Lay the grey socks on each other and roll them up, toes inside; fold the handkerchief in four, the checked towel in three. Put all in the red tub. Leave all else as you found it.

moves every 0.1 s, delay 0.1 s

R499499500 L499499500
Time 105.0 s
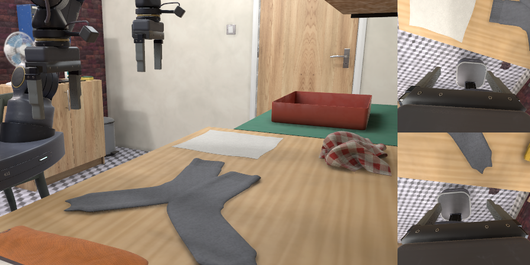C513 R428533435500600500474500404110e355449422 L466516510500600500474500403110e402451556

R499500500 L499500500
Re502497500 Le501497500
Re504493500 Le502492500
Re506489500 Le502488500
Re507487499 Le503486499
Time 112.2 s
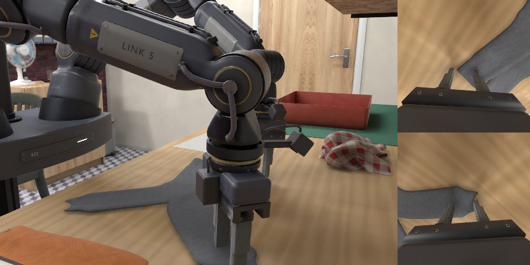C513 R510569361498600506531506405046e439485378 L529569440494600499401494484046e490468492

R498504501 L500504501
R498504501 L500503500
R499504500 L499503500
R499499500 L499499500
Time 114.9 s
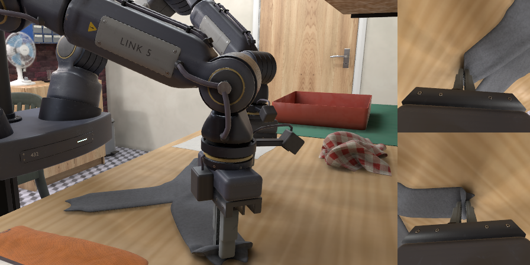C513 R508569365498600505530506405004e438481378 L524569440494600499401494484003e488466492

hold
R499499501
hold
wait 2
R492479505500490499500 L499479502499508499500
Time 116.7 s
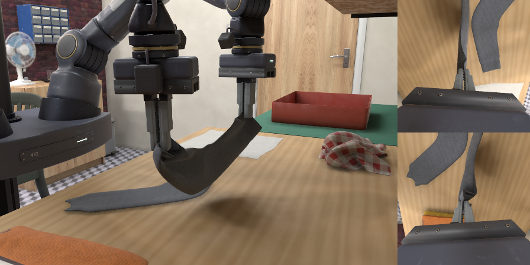C513 R484537381504600502599497485004e410448376 L524536443501600496425503566003e482451506

R477497516499471498500 L498497504499523497500
R479508515499478498500 L495508507500517498500
R481520515499487499500e496502495 L491520510500510499500
R479527518500494500500 L484527516499505499500
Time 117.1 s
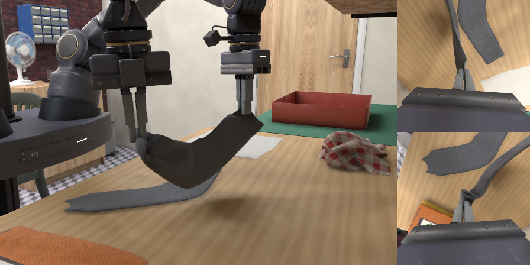C513 R475537388506600502597494525004e402443375 L524536445503600495449506586003e482450510

R477528522 L479528521
R475528523 L475527523500500500500
R475527523 L475527523
R477526522 L477526522
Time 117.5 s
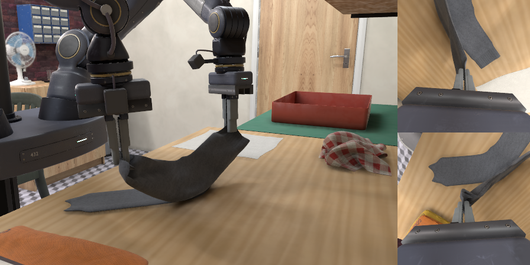C513 R466548396506600502595494530004e402444375 L516548453503600494453507588003e481449515

R477525522 L477526522
R478526521 L478525520
R480525518 L480525519
R483525515 L484525515
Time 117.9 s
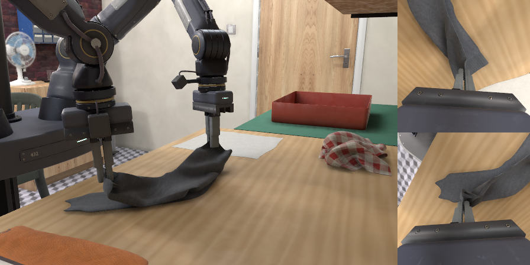C513 R457559405506600502595494530004e406444377 L507559462503600495453506588003e480448518

R488522511500500500524 L488522511500500500525
R493513506 L493513505
hold
R499500500
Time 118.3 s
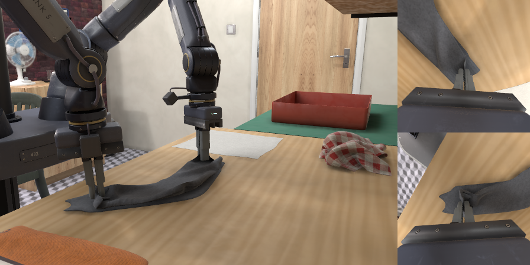C513 R453568410506600502595494530004e413446380 L502568467503600494452506588003e481450517

hold
hold
R499499500500500500506 L499499501500500500506
R496499499 L497500504
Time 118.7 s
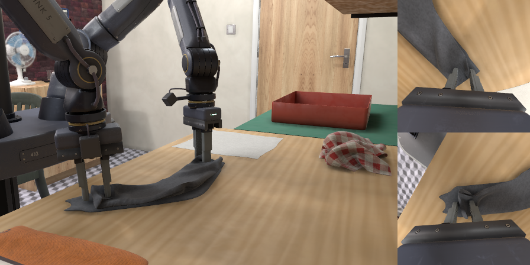C513 R453568410506600502595494530028e413447380 L502568466503600495453506588028e481450517

R492500498500500500506 L496500507500500500506
R490500497 L495500509
R490500497 L494500509
R489500496 L493500510
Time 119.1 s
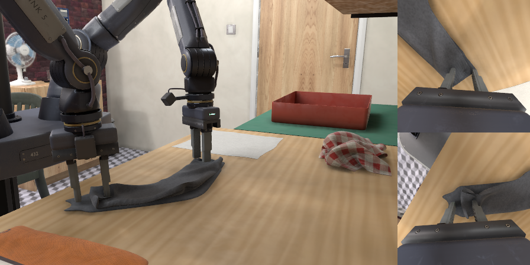C513 R450568409506600502595494530040e412446380 L501568469503600494452506588040e481449519

R487500496 L494499511
R487499496 L493499512
R487499497 L493499511
R492500498 L495499507
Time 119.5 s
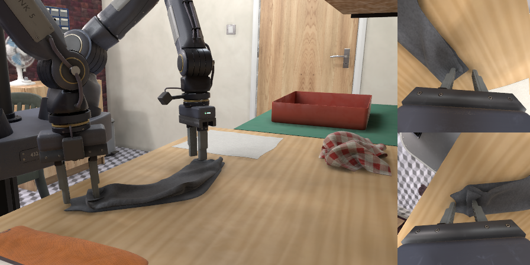C513 R445569407506600502595494530040e409444379 L499568473503600494453506588040e479448521

hold
L499500500
hold
hold
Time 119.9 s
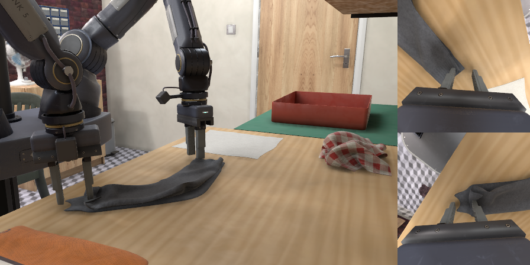C513 R444569407506600502595494530040e408444379 L498568475503600495453506588040e478447522

hold
R499483498500501500500 L497484498500499500500
R500467493500505500500 L492470493500495500500
R505464480500515500500 L480471478500486500500e485484493
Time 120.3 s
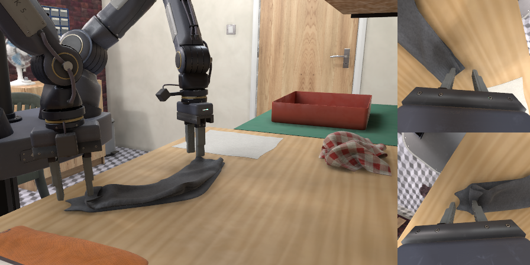C513 R444564406506600502596494528040e406443379 L497564474503600495451506587040e477446523

R511474468501524501508 L469485463501478500510
R516480461501528502500 L465494453501473500500
R516481460501529502516 L463498452501472500519
R515481461501530501500 L463499453500472499500
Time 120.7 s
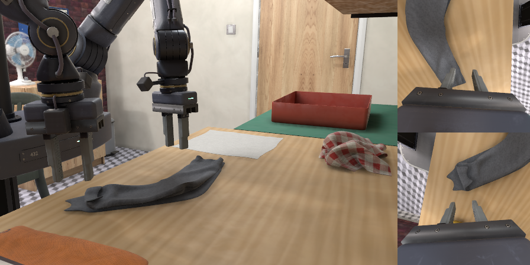C513 R449553393504600501600496495040e394438378 L485558459505600497426506567040e472440513

R515481462501530501515 L463499454500472499522
R516481462500529501500 L463499453499472499500
R516481461500529502500 L463499452499471499500
R516481462500529502500 L464499453499472499500
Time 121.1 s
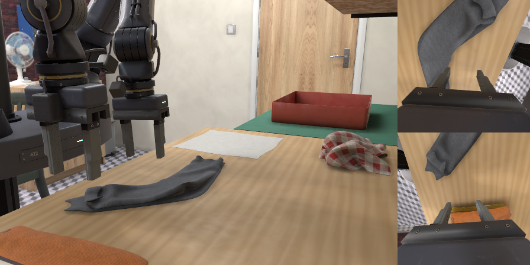C513 R455545376503600501588498453060e392438377 L469558439507600499406507533064e465439492

R516481462500529501500 L464499454499472499500
R515482465499528501500 L466500457499473499500
R513484468499526501500 L468500461499476499500
R513484469499525501500 L469499461499477498500
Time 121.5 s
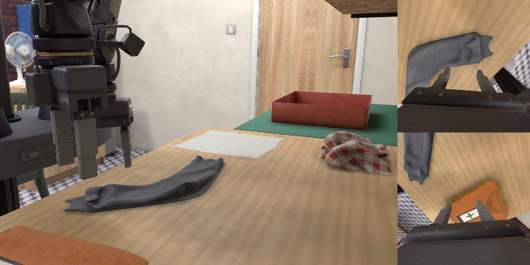C513 R461538360501600500562500421060e394440376 L454558420509600502401509494064e454441474

R512486471500522501500 L472499465499479498500
R507491483500513500500 L483499479499487499500
R503496494 L493499493
R500498501499501500500 L500499501
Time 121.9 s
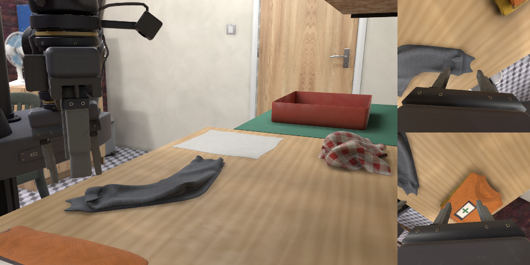C513 R465534350500600501540500408060e398442375 L445558408510599503405511470064e444444462

hold
L500500501500500500500
L500501501
L501511500500498500500
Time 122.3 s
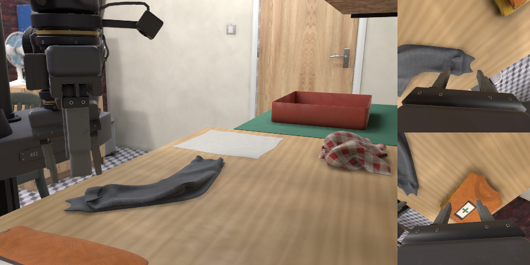C513 R465533350500600500539500408060e398442375 L445558408510599503405511470064e444444462

L502521499500497500500
L503526500
L503522501
L502516502
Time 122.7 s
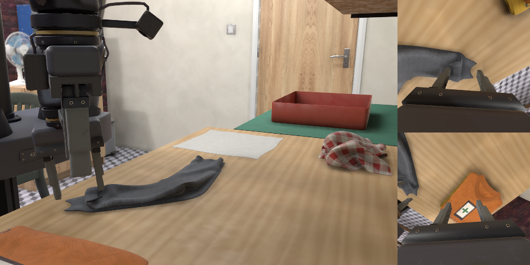C513 R465534350500600500539500408060e398442375 L446567408510599504406511467064e444449458

L501509502499500500476
L502504502
L504501503500500500460
L506501504500500500460
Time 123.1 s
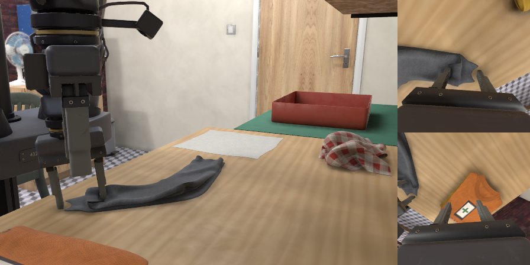C513 R465533350500600500539500408060e398442375 L446570408509600503406510467061e445451456

L506500504500500500460
L504499503500500499461
L502500502
L501500502500500500500
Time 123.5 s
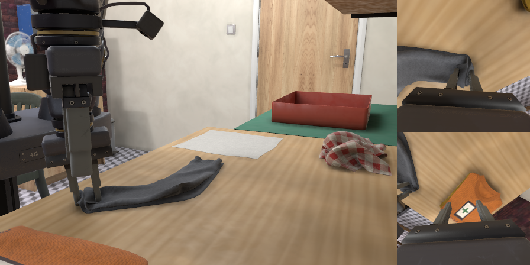C513 R465534350500600500539500408060e398442375 L449570409510599503406511467024e446451457

L502500502
hold
hold
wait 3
L501491502496500513500
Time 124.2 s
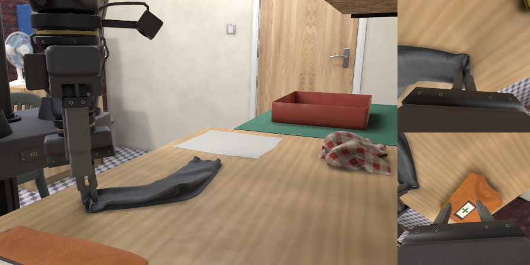C513 R465533350500600500539500408060e398442375 L449570409510599503406510467006e446451457

L504482503491500525500
L510478505488500531500
L511479506488500531500
L515484506488500531500
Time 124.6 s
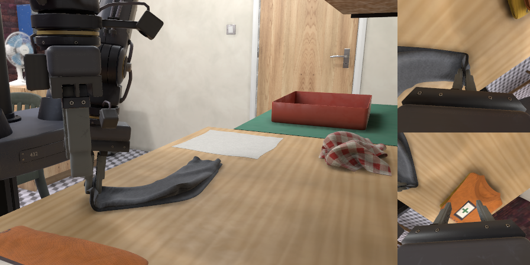C513 R465534350500600500539500408060e398442375 L451565410482598494407481467006e466453470

L521491508488500531500
L531504512489500529500
L535515514491500524518
L524514510494500515500
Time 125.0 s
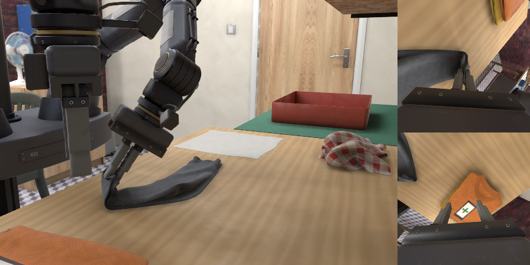C513 R465533350500600500539500408060e398442375 L460561413443580480425440474006e490470489

L508505504
hold
hold
L499500501
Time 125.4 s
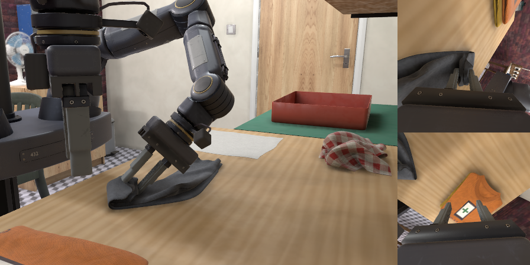C513 R465533350500600500539500408060e398442375 L467565415433570476434429477024e495481494

L501498501500500499500
L507489504502500495500
L512480506504500490500e491474502
L509479504506500484500e484464497
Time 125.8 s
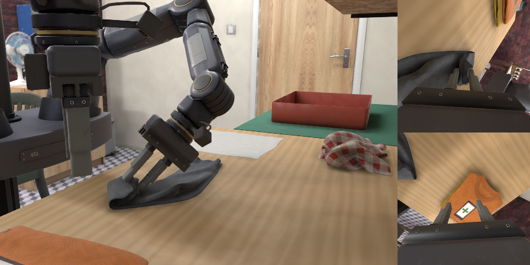C513 R465533350500600500539500408060e398442375 L468564416435572477432431476024e494478494

L501483501508500479519
L491489497509500475500
L484493495510500473524
L481496495510500472500
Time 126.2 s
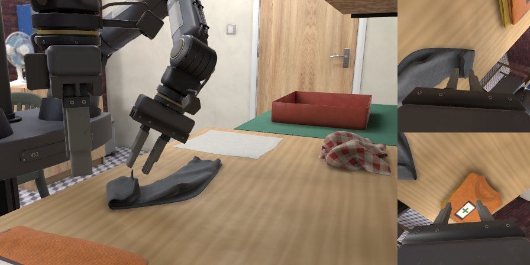C513 R465533350500600500539500408060e398442375 L469557416459590485415456470024e484461490

L481495494510500471500
L481495494510500471500
L482495494510500473500
L488496496506500483500
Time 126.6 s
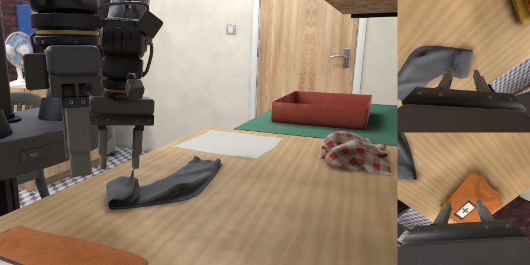C513 R465533350500600500539500408060e398442375 L462555413498600499406497467048e462446475

L496498499502500494500
hold
L499500502500500500500
hold
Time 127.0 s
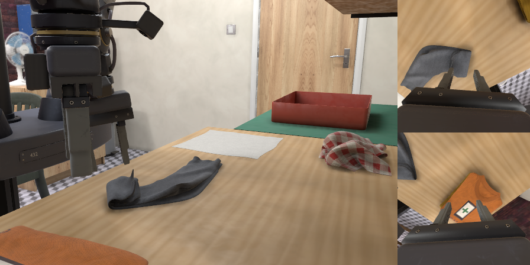C513 R465533350500600500539500408060e398442375 L459554412513599504406514467048e452444469

hold
hold
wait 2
L499500502
hold
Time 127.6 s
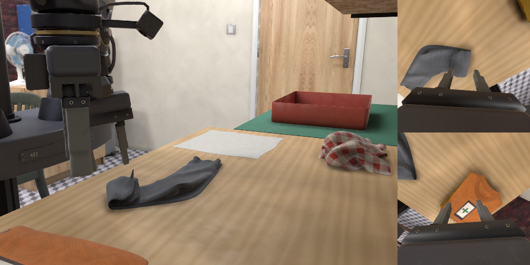C513 R465533350500600500539500408060e398442375 L459554412513599504406514467048e452444469

hold
hold
L502513502500502500500
L505526502500504500500
L506532503
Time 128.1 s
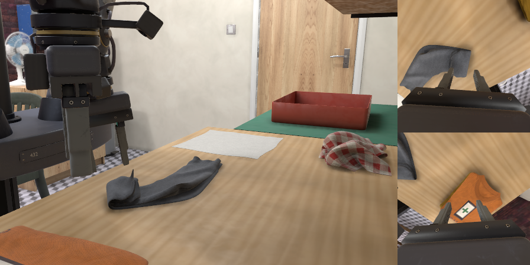C513 R465533350500600500539500408060e398442375 L459556413513599504406514468048e452444468

L505526502500502500500
L502520502
L501512502500500500474
L502505502
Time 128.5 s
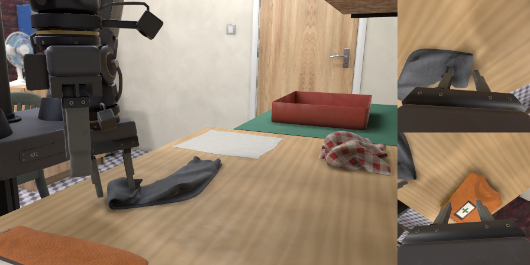C513 R465533350500600500539500408060e398442375 L461568413513599504405514472048e455451462

L504501502499500500460
L504500503499500500460
L503500503500500500490
L502500502500500500492
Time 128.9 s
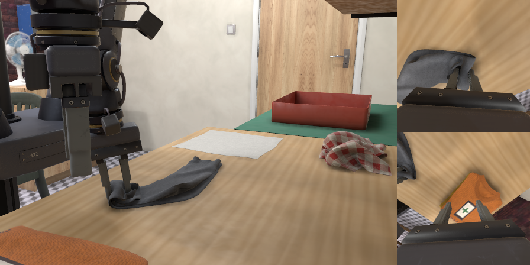C513 R465533350500600500539500408060e398442375 L462569414513599504405513471017e455451462

L502500501500500500495
L501500502500500500494
L500500502500500500490
L499500501500500500495
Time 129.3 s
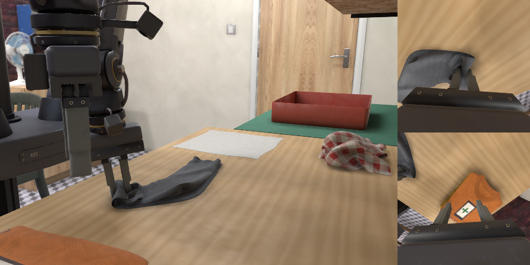C513 R465533350500600500539500408060e398442375 L463569414513599504405514471008e456451462

hold
L500500501500500500494
L500500501500500500494
hold
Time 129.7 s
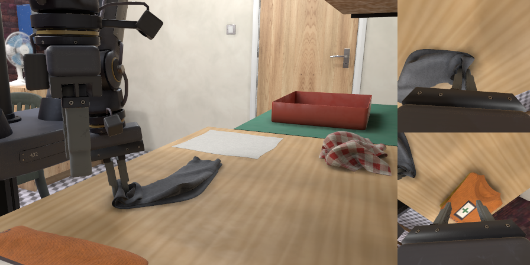C513 R465533350500600500539500408060e398442375 L463569414513599504405514471007e456451462

hold
hold
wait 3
L502489503496498510500
L505479504492497521500
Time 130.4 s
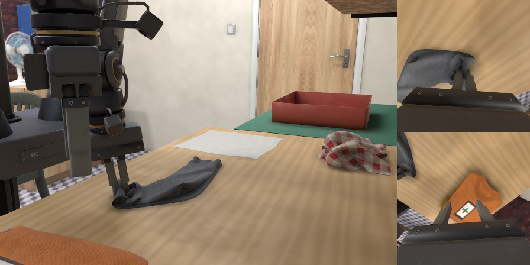C513 R465533350500600500539500408060e398442375 L463569414512599504405513471007e456451462

L510474505490495526500
L510476505490495526500
L510480505489494526500
L512486507489493526500
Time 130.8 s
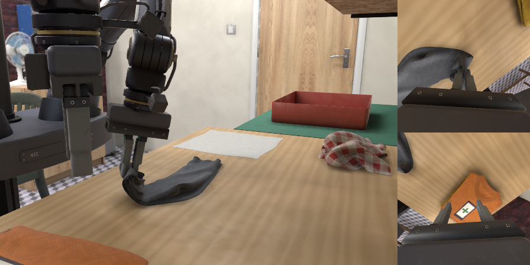C513 R465533350500600500539500408060e398442375 L467559415476597490410474466007e474453481

L517493509488492525500
L521501511488490523500
L526513513489489521500e532547539
L527521513491490517529e526549533
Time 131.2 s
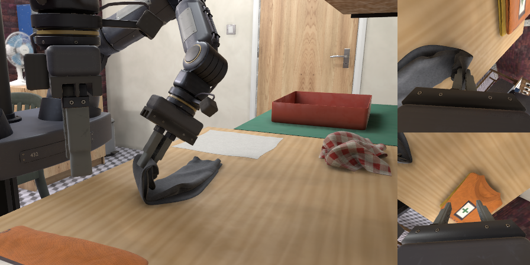C513 R465533350500600500539500408060e398442375 L475558419447580471430440462007e490466498

L518516509494494510500
L506506504
hold
hold
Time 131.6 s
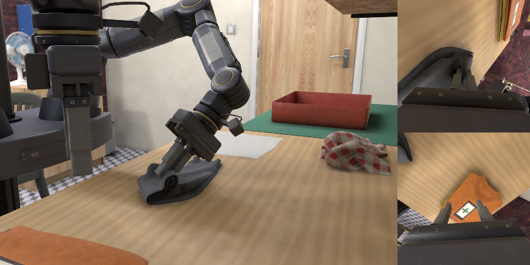C513 R465533350500600500539500408060e398442375 L481563422440570462441429462017e497479507

hold
L501498501501499499500
L507488506503499495500
L511478509506500489500
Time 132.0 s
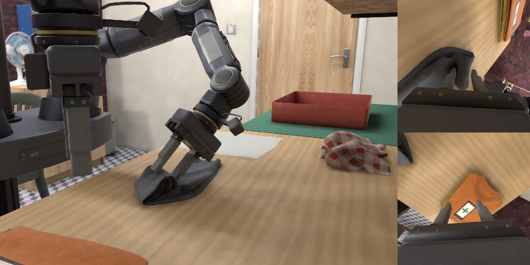C513 R465533350500600500539500408060e398442375 L481563422441571462440430461036e497479507

L506477506509503482500
L495484500511505477510
L486492494512507473500
L481495491512509471512
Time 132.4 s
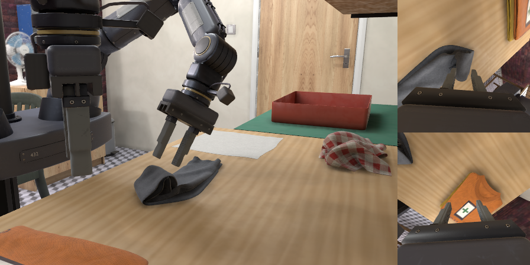C513 R465533350500600500539500408060e398442375 L483555423462589475422455457036e489462503

L479496490513510470500
L479496490514510471500
L478496490516510471500
L480496491515509473500
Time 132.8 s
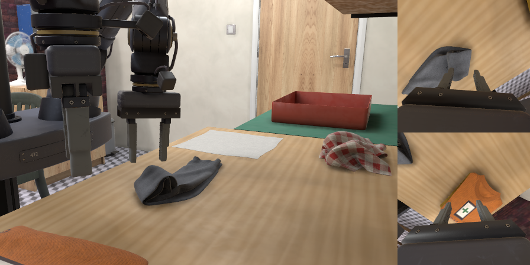C513 R465533350500600500539500408060e398442375 L474554419501600495406499465048e470446485

L486497494510506482500
hold
hold
hold
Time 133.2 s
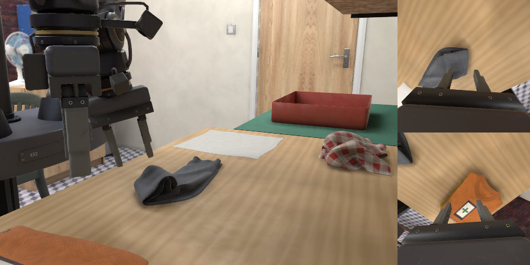C513 R465533350500600500539500408060e398442375 L470553417522597506407523473048e455443472

L503511501
L508522502500499500500
L510527503500498500500
L508525502500498500500
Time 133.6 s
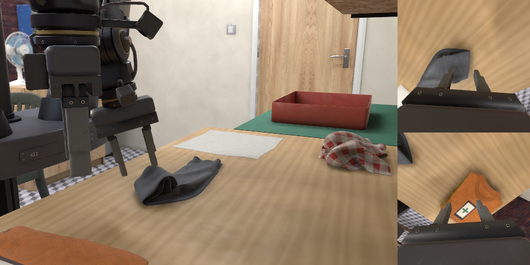C513 R465533350500600500539500408060e398442375 L472559417522597506407523472048e456445469

L505523502
L503520502500500500474
L503513503
L504504503499500500460
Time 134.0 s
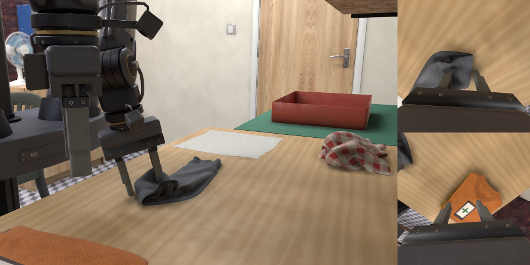C513 R465533350500600500539500408060e398442375 L474568417521597507407523471048e458451465

L504499503499500500460
L503499502500500500460
L502500502500500500490
L501500502500500500490
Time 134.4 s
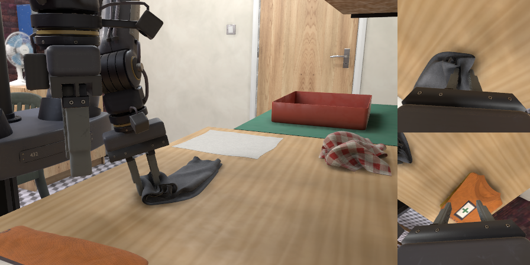C513 R465533350500600500539500408060e398442375 L476569418522597507407523471016e459452465

L501499502500500500495
L500500501
L500500501500500500494
L499500501500500500490
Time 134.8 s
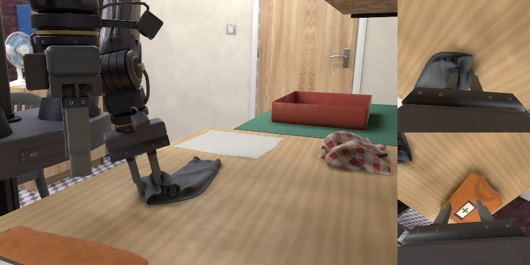C513 R465533350500600500539500408060e398442375 L476569418521597507407523471017e459452465

L499499501500500500495
hold
hold
L500500501499500500493
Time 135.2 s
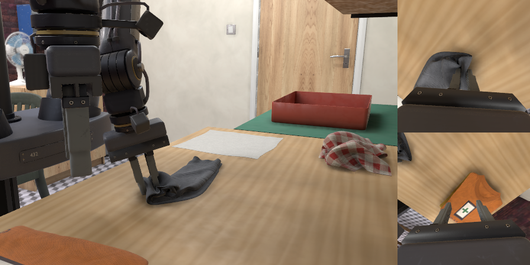C513 R465533350500600500539500408060e398442375 L476569418521597507407523471011e459452465

hold
L500500501500500500495
hold
hold
